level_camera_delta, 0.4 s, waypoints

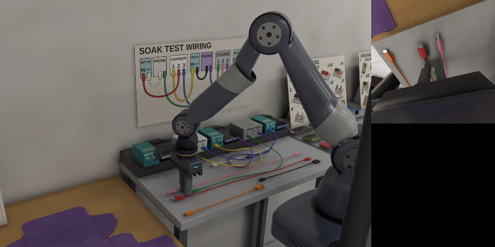R 5 576 940, 0 100 0, -53 0 85, 15. Base. Camera 591, 0 35 94, 100 -1 0

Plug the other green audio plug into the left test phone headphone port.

R523503512500500500501 B500500500
